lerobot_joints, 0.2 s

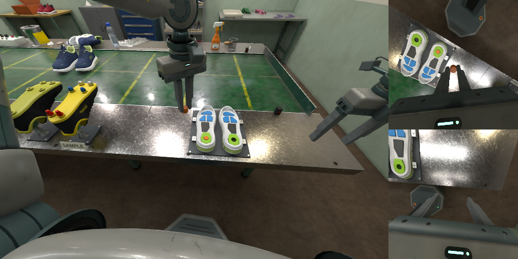R joints -44 110 57 125 -72 91 -129, 441 -393 206, 0 0 -100, 0 -100 0, 88. L joints 130 27 -113 116 -58 75 119, 482 92 249, 0 2 -100, -66 75 1, 21. Torso joints 709. Base. Head 8 49. Camera 131 9 544, 64 9 -76, 14 -99 0
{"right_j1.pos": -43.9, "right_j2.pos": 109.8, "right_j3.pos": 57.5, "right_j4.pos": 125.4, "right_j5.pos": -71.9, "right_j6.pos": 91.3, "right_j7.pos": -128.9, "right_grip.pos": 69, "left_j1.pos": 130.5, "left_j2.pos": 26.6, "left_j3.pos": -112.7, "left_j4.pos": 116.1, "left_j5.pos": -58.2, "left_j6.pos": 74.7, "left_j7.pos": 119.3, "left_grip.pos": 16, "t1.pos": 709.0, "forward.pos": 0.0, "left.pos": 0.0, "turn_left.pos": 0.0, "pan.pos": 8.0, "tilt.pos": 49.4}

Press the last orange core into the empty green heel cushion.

{"right_j1.pos": -43.9, "right_j2.pos": 109.8, "right_j3.pos": 57.5, "right_j4.pos": 125.4, "right_j5.pos": -71.8, "right_j6.pos": 91.2, "right_j7.pos": -128.9, "right_grip.pos": 69, "left_j1.pos": 125.7, "left_j2.pos": 14.8, "left_j3.pos": -112.6, "left_j4.pos": 110.3, "left_j5.pos": -60.1, "left_j6.pos": 68.8, "left_j7.pos": 124.5, "left_grip.pos": 8, "t1.pos": 708.7, "forward.pos": -0.1, "left.pos": 0.0, "turn_left.pos": 0.0, "pan.pos": 7.9, "tilt.pos": 49.4}
